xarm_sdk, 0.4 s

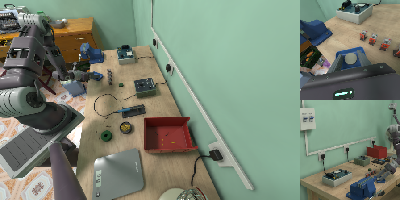R 482 290 28, 78 9 -62, 11 -99 0, 55. Camera 171 -423 595, 48 29 -83, 52 -86 0
arm.set_servo_cartesian([482.4, 290.0, 27.7, -180.0, -51.7, 6.5])
arm.set_gripper_position(423)

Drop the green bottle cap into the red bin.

arm.set_servo_cartesian([483.5, 280.0, 62.2, -180.1, -51.5, 4.9])
arm.set_gripper_position(469)
